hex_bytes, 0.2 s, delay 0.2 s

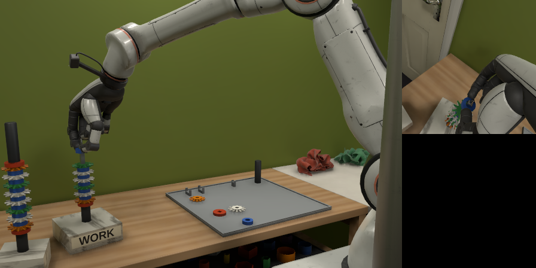R -295 225 956, -13 98 -17, -64 5 77, 12, tips 25 41 155, 25 86 157, 9 62 96, -14 58 85, -31 57 77. Base. Camera 448, 0 19 98, 100 1 0

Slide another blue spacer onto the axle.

7EC7FD878800800800FFF800800800800800800800800800800800800800800800800800800
